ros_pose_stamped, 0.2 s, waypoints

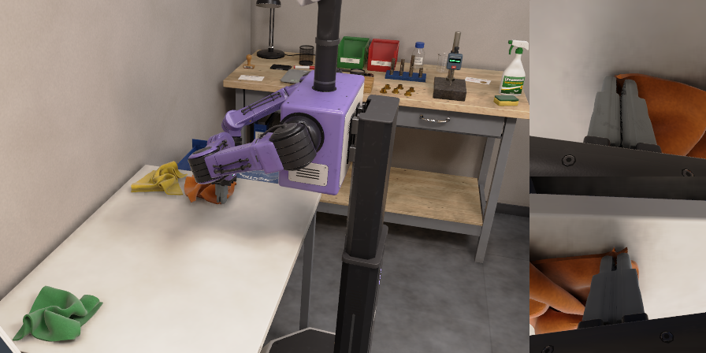R 436 -280 164, -12 40 -91, -96 -30 0, 2. L 416 -125 160, 1 0 -100, 99 -15 1, 6. Base. Camera -253 1504 1159, 27 -85 -46, -95 -31 2
right_pose: {position: {x: 0.4359, y: -0.2804, z: 0.1641}, orientation: {x: -0.786, y: 0.580, z: 0.171, w: 0.127}}
right_gripper: {position: 0.0023}
left_pose: {position: {x: 0.4157, y: -0.1247, z: 0.1604}, orientation: {x: 0.759, y: 0.651, z: 0.001, w: 0.002}}
left_gripper: {position: 0.0059}
base: {forward: 0.0000, left: 0.0000, turn_left: 0.000}

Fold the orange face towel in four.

right_pose: {position: {x: 0.4332, y: -0.2801, z: 0.1729}, orientation: {x: -0.787, y: 0.580, z: 0.171, w: 0.127}}
right_gripper: {position: 0.0000}
left_pose: {position: {x: 0.4136, y: -0.1216, z: 0.1692}, orientation: {x: 0.758, y: 0.652, z: 0.000, w: 0.002}}
left_gripper: {position: 0.0071}
